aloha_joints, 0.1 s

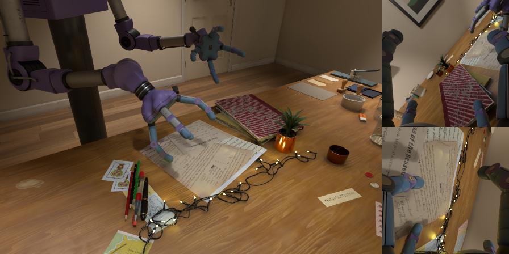R joints 0 10 101 13 -58 80, 682 -354 86, 79 -14 -60, 26 -81 53, 185, tips 0 -66 177, 90 0 179, 0 139 161, -90 0 179. L joints 10 5 90 103 -70 32, 677 65 223, 53 -85 -7, -85 -53 -2, 195, tips 0 110 179, 110 0 179, 0 -110 179, -110 0 179. Camera 864 -955 505, -24 82 -52, 96 29 2
[0.178, 0.079, 1.563, 1.799, -1.218, 0.559, 1.00, 0.000, 0.110, 0.179, 0.110, 0.000, 0.179, 0.000, -0.110, 0.179, -0.110, 0.000, 0.179, 0.008, 0.181, 1.762, 0.234, -1.010, 1.394, 0.95, 0.000, -0.066, 0.177, 0.090, 0.000, 0.179, 0.000, 0.139, 0.161, -0.090, 0.000, 0.179]

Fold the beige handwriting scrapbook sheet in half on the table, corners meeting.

[0.178, 0.080, 1.562, 1.801, -1.219, 0.558, 1.00, 0.000, 0.110, 0.179, 0.110, 0.000, 0.179, 0.000, -0.110, 0.179, -0.110, 0.000, 0.179, 0.051, 0.133, 1.761, 0.262, -1.181, 1.355, 0.95, 0.000, -0.066, 0.177, 0.090, 0.000, 0.178, 0.000, 0.140, 0.160, -0.090, 0.000, 0.178]
